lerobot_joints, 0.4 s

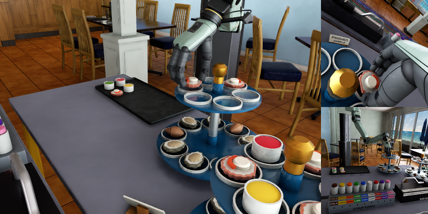R joints 22 35 81 -25 -88 39, 690 -326 255, -1 0 -100, 39 -92 0, 52, tips 20 19 149, 31 91 150, 9 90 150, -13 52 67. Torso joints 789. Base. Camera 1436 -491 517, -90 9 -43, 10 100 1
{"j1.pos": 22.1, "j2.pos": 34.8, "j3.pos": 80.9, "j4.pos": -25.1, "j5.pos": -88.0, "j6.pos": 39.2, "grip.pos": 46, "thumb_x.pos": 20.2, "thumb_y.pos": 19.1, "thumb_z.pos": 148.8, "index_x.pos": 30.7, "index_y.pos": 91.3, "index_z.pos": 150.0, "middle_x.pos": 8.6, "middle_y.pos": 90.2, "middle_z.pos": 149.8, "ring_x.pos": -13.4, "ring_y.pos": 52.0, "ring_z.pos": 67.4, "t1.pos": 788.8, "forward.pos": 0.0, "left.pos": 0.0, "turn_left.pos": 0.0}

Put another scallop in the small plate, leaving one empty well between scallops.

{"j1.pos": 22.2, "j2.pos": 34.4, "j3.pos": 80.8, "j4.pos": -24.9, "j5.pos": -87.2, "j6.pos": 39.4, "grip.pos": 33, "thumb_x.pos": 20.7, "thumb_y.pos": 31.2, "thumb_z.pos": 147.1, "index_x.pos": 29.8, "index_y.pos": 85.1, "index_z.pos": 149.8, "middle_x.pos": 8.4, "middle_y.pos": 85.0, "middle_z.pos": 148.7, "ring_x.pos": -13.3, "ring_y.pos": 52.1, "ring_z.pos": 67.5, "t1.pos": 788.9, "forward.pos": 0.0, "left.pos": 0.0, "turn_left.pos": 0.0}
